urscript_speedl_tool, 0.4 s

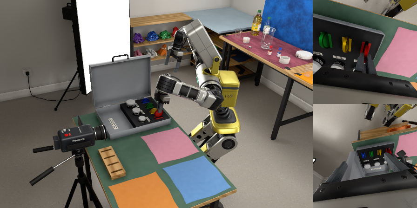R 119 847 1772, -23 97 -13, 47 -1 -88, 110. L 47 1036 1545, -16 99 -7, 44 0 -90, 7. Base. Camera 1130, 2 54 84, 100 -3 0

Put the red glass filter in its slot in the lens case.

speedl(in_tool([0.000, 0.000, 0.000, 0.00, 0.00, 0.00]), a=5) # right
rq_move(0) # right
speedl(in_tool([0.008, 0.000, 0.046, 0.00, 0.00, 0.00]), a=5) # left
rq_move(255) # left
set_base([0.000, 0.000, 0.000])
